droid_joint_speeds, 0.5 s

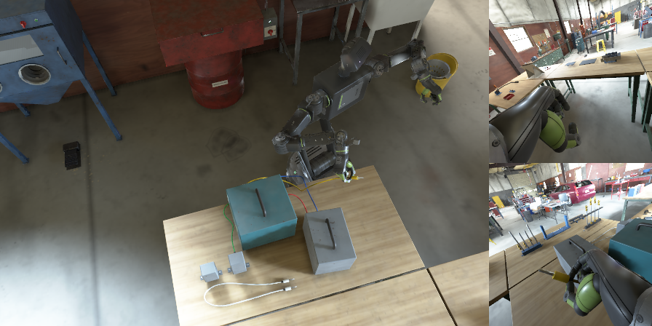R joints 96 73 -77 128 46 -95 138, 499 -352 336, 70 19 -69, 26 -97 0, 0, tips 16 35 106, 19 53 108, 7 45 63, -10 43 55, -22 42 51. L joints 25 86 7 140 69 -78 75, 401 300 337, 34 -24 -91, -91 -32 -26, 15, tips 17 -26 107, 17 -68 108, 6 -43 75, -10 -40 67, -21 -39 59. Torso joints 475. Base. Camera 989 -1204 2040, -45 24 -86, 56 82 -6

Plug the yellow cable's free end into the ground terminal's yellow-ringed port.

[0.00, 0.00, 0.00, 0.00, 0.00, 0.00, 0.00, 1.00, 0.000, 0.000, 0.000, 0.000, 0.000, 0.000, 0.000, 0.000, 0.000, 0.000, 0.000, 0.000, 0.000, 0.000, 0.000, 0.00, 0.00, 0.00, 0.00, 0.00, 0.00, 0.00, 0.84, 0.000, 0.000, 0.000, 0.000, 0.000, 0.000, 0.000, 0.000, 0.000, 0.000, 0.000, 0.000, 0.000, 0.000, 0.000, 0.000, 0.000, 0.000, 0.000]
